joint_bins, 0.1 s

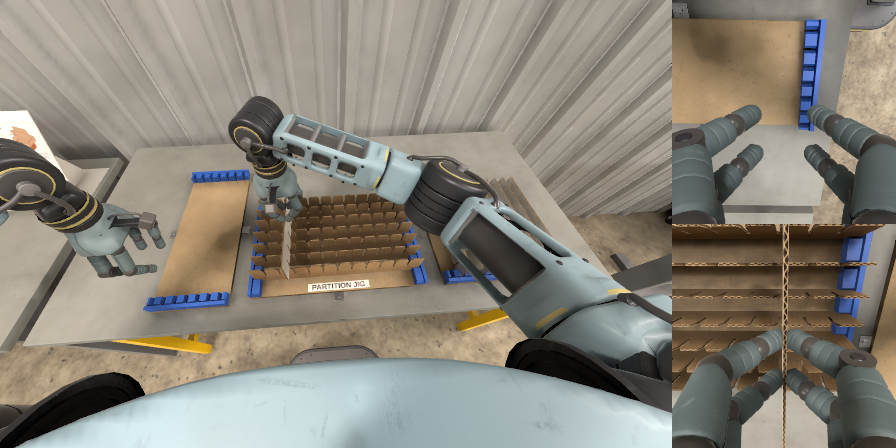R joints 73 -6 -72 71 -113 103 161, 449 93 154, -1 -1 -100, -1 100 -1, 0, tips 19 -6 131, 19 8 131, -19 7 130, -19 -7 130. L joints 84 95 -82 131 -89 91 -143, 340 357 181, 0 0 -100, -100 -2 0, 34, tips 19 25 131, 19 -25 131, -19 -25 131, -19 25 131. Torso joints 740. Base. Head -4 57. Camera 123 -2 594, 54 -4 -84, -7 -100 0

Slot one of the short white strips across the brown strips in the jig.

131 116 127 111 128 124 124 0 128 128 128 128 128 128 128 128 128 128 128 128 128 128 128 128 128 128 128 78 128 128 128 128 128 128 128 128 128 128 128 128 128 128 128 128 128 128
